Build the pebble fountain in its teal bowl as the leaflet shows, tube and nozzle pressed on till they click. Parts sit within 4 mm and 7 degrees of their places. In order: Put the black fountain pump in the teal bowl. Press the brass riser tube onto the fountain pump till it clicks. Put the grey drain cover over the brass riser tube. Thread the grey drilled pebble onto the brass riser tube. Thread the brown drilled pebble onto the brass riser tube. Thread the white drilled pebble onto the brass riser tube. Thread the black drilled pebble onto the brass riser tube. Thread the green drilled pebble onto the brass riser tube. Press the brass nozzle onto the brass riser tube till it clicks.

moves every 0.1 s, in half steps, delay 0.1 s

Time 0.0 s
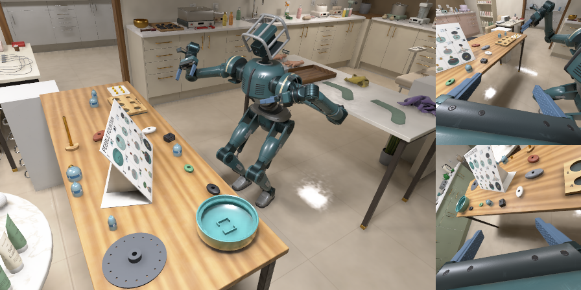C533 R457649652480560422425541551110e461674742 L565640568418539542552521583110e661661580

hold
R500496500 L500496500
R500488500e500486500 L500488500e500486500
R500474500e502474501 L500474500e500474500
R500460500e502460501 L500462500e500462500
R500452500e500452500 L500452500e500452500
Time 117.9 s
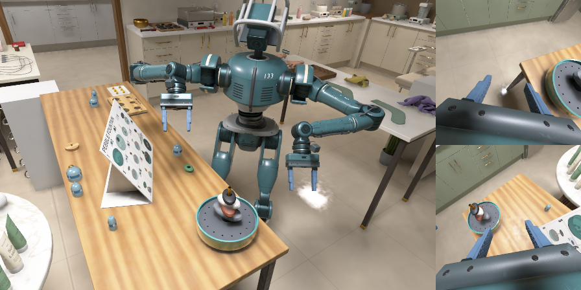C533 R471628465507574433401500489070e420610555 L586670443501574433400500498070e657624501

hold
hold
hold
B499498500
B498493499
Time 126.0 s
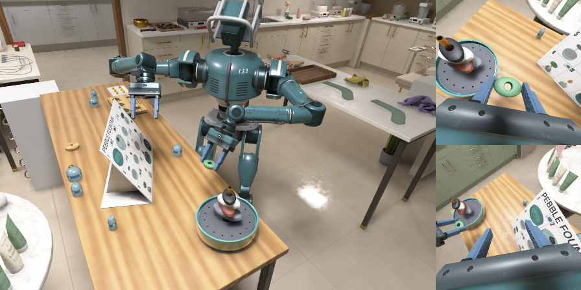C533 R441626480506574433400500491070e393610571 L502659457460579453424500565057e598619496

L548466405500486500500
L548472405500486500500
L549482408500488500500
L544488414498490499500e497492498
L534494434497492501500e495494497
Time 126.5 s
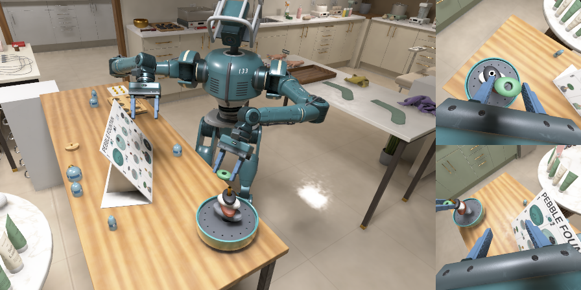C533 R441626480506574433400500491070e393610571 L516651430466579449417500555057e599616496

L521496457497494501500e494496498
L512498479500496500500
hold
L500500500
hold
L500502500
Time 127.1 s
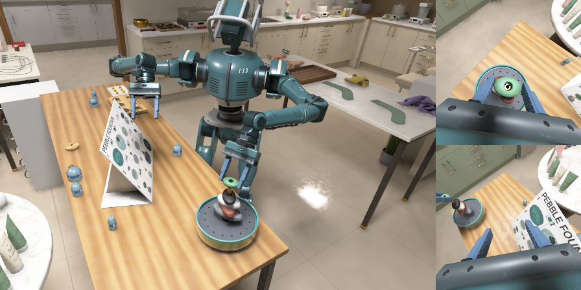C533 R441626480506574433400500491070e393610571 L519651424467579448415500553057e598615496

L498508499498500499500
L496516499
L496522499
L497524501
L500528500
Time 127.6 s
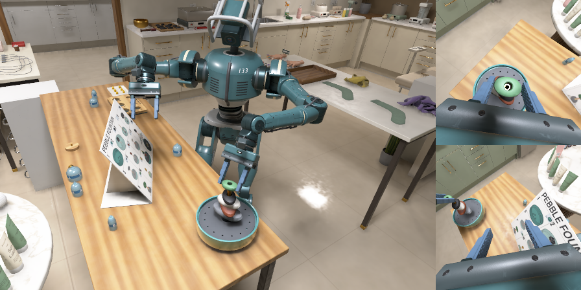C533 R441626480506574433400500491070e393610571 L518655424468579447415500553057e598617496

L500532500
L500530500
L502522501
L502510501
L500504500500500500517
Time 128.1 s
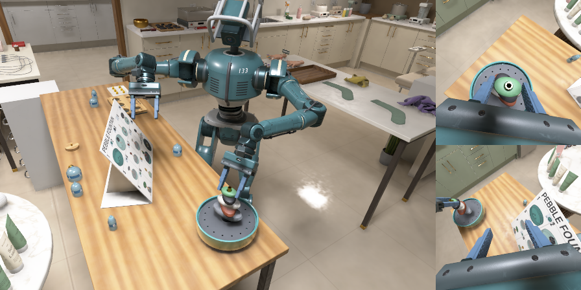C533 R441626480506574433400500491070e393609571 L518661424467578447415500553057e598620496

hold
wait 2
L500498500
hold
hold
R478500505500500500476 L508486513
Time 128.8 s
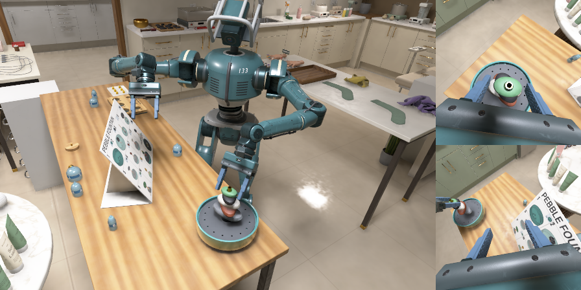C533 R441626480506574433400500491070e393610571 L518661424468579447415500553074e598620496

R453500513 L518470526
R424500522 L527454542
R404500526500502500500 L534448551
R396500527 L540446555500500500500
R394500526 L545444558
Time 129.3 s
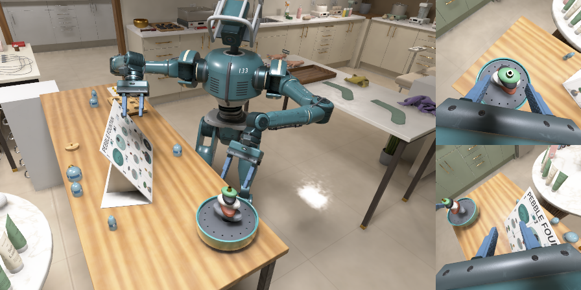C533 R427626483506574433400500491046e390611582 L524653432468578447415500553074e606617498

R394502526 L550442562499500502500
R394504526500502500500 L554440564e564472537
R396512527 L555440565499500502500e564472542
R396522527 L555440565499500502500
R400534525501502503500 L555440565499500502500
